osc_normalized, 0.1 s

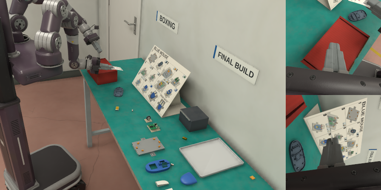R 465 -163 946, 83 -53 -18, 17 -6 98, 0. L 531 43 975, 16 -70 -69, -98 -21 0, 0. Base. Camera -497 -1381 1698, 62 59 -52, 72 -69 6

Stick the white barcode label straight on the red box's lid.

[0.021, 0.153, -0.011, 0.000, 0.000, 0.000, 0.97, 0.000, 0.000, 0.000, 0.000, 0.000, 0.000, 0.91, 0.000, 0.000, 0.000]
